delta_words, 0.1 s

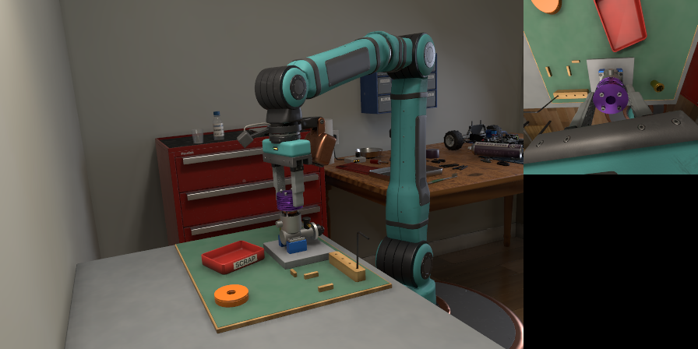R 39 236 886, 0 100 0, -51 0 86, 53. Camera 372, -2 20 98, 100 8 0

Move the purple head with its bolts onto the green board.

R up 7 away 1 tipaway 0 close 9
